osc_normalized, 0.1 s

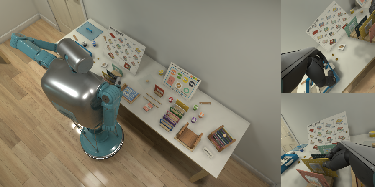R 341 4 914, 17 85 -50, 98 -18 3, 0, tips 15 39 124, 21 51 126, 4 52 125. L 332 361 972, 0 0 -100, -95 30 0, 16, tips 17 -25 107, 17 -69 108, 6 -44 74. Base. Camera -405 -700 2438, 43 24 -87, 50 -86 1

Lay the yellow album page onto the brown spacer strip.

[0.007, -0.015, 0.114, 0.000, 0.000, 0.000, 1.00, 0.000, 0.000, 0.000, 0.000, 0.000, 0.000, 0.000, 0.000, 0.000, 0.000, 0.000, 0.000, 0.000, 0.000, 0.000, 0.66, 0.000, 0.000, 0.000, 0.000, 0.000, 0.000, 0.000, 0.000, 0.000, 0.000, 0.000, 0.000]
